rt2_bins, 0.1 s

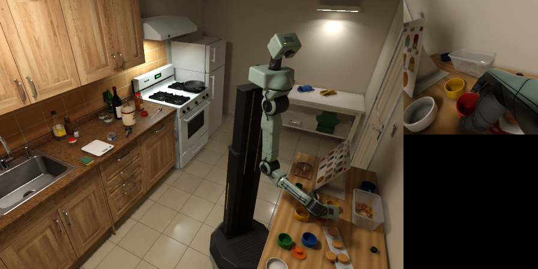R 405 249 913, -49 35 -80, 58 81 0, 40, tips 19 14 149, 20 93 150, 8 54 76, -14 51 68. Base. Camera 1057 -873 2085, -78 35 -52, 40 92 1

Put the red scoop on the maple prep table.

0 128 127 126 129 129 129 200 128 128 128 128 128 128 128 128 128 128 128 128 128 128 128
